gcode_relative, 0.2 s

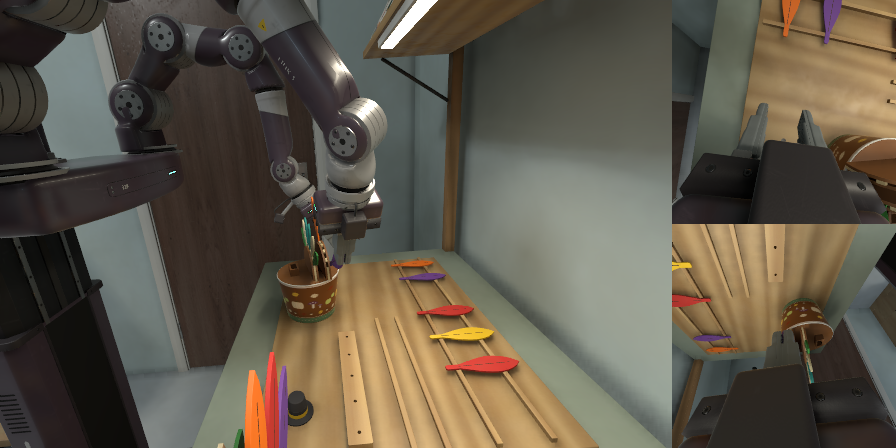R 494 -121 203, -10 42 -90, -98 -21 1, 2. L 489 187 124, 50 0 -86, 1 -100 0, 40. Base. Camera 474 -621 413, 2 96 -30, 100 -5 -6

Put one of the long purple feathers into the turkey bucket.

T1 G91 G1 X-4.0 Y-0.2 Z0.0 A0.1 B-0.4 C0.0 S5.4
